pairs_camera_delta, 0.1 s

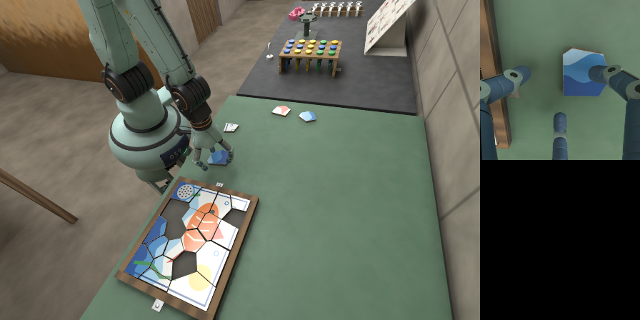R -82 -5 746, 16 64 75, 68 -62 39, 74, tips 0 -45 147, 39 22 147, -39 23 146. Base. Camera 596, -14 -64 -76

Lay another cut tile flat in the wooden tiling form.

position x=+7 y=-18 z=+23 rotation rx=-1.0 ry=-5.5 rz=-5.8 grip=+1 thumb thumb_x=+0 thumb_y=+0 thumb_z=+0 index index_x=+0 index_y=+0 index_z=+0 middle middle_x=+0 middle_y=+0 middle_z=+0 | base forward=+0 left=+0 turn_left=+0.0
